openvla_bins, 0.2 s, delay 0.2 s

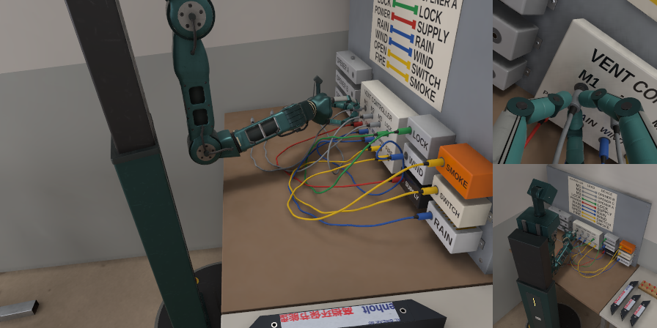R 341 -174 1119, 97 -2 24, 22 49 -84, 10, tips 0 -13 152, 12 7 152, -12 7 152. Base. Camera 605, -11 -85 -52

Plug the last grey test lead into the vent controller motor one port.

134 127 128 128 128 128 0 128 125 130 131 130 131 126 129 131 128 128 128
